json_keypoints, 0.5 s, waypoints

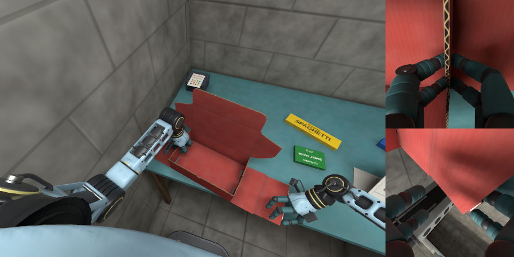R 314 -226 838, -38 55 -74, 8 -78 -62, 57, tips 19 -36 119, 19 37 119, -19 36 119, -19 -37 119. L 475 185 843, 9 -7 -99, 21 98 -5, 0, tips 18 6 130, 19 -6 129, -19 -7 129, -19 6 128. Base. Head 17 54. Camera 120 20 1513, 57 18 -80, 30 -95 0
{"right": {"points": [359.7, -291.6, 927.2, 311.2, -195.4, 861.7, 317.3, -255.6, 814.1], "thumb": [18.6, -36.2, 118.9], "index": [18.6, 37.0, 118.8], "middle": [-18.6, 36.3, 119.1], "ring": [-18.6, -36.9, 119.0]}, "left": {"points": [463.9, 193.4, 961.8, 477.3, 194.9, 842.2, 473.1, 175.4, 843.1], "thumb": [17.7, 6.4, 129.9], "index": [18.6, -6.0, 129.5], "middle": [-18.6, -6.9, 128.6], "ring": [-18.6, 5.6, 127.9]}, "base": [0.0, 0.0, 0.000], "head": [0.304, 0.936]}

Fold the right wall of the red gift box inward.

{"right": {"points": [411.2, -301.9, 934.3, 378.9, -198.0, 870.9, 366.6, -258.2, 824.9], "index": [18.6, 37.1, 119.1], "middle": [-18.6, 36.3, 119.0], "ring": [-18.6, -36.9, 118.9]}, "left": {"points": [465.7, 193.5, 953.0, 477.4, 195.1, 833.2, 473.2, 175.5, 834.2], "thumb": [18.4, -15.3, 117.2], "index": [19.6, 24.0, 109.4], "middle": [-17.6, 21.0, 109.8], "ring": [-17.6, -21.3, 110.0]}, "base": [-0.6, 0.2, 0.000]}
